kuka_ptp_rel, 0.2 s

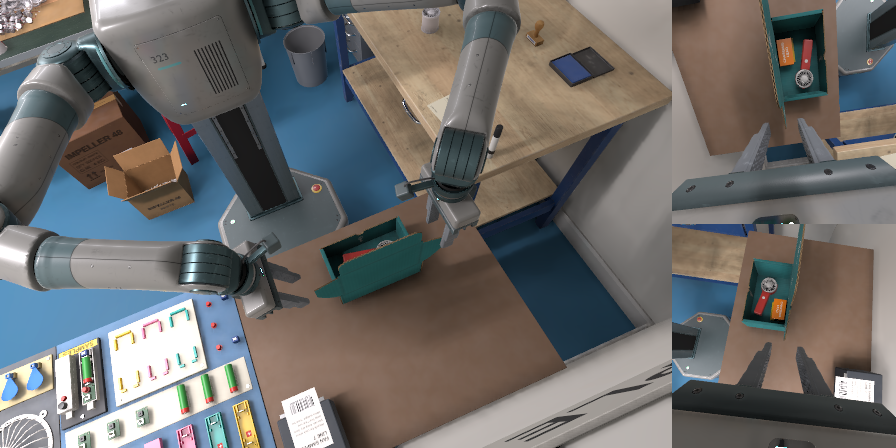R joints 100 21 -104 91 109 -60 -26, 634 28 213, -2 37 -93, 100 0 -2, 46. L joints 113 48 -120 94 105 -77 -50, 636 346 224, -1 0 -100, -100 0 1, 51. Torso joints 735. Base. Camera 945 94 999, -47 7 -88, 36 92 -12

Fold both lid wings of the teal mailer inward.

R: PTP_REL {A1 -1.31, A2 -0.98, A3 -0.35, A4 -1.02, A5 -0.35, A6 0.66, A7 -0.15}
L: PTP_REL {A1 -1.30, A2 -0.28, A3 -0.77, A4 -0.37, A5 -0.31, A6 1.28, A7 -0.27}
L: GRIP(47.1)
